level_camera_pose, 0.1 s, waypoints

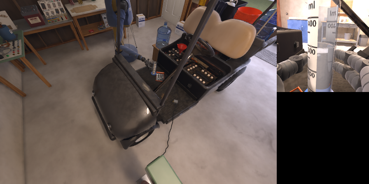R 244 1256 1379, 60 0 -80, -80 0 -60, 50, tips 0 -40 177, 15 32 178, -15 33 178. Base. Camera 1822, 0 81 59, 100 0 0
R561814595560500420420500440050t500500500i500500500m500500500 B500500500

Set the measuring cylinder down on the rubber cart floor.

R553825588556500417417500444036t500528492i500477493m500477493
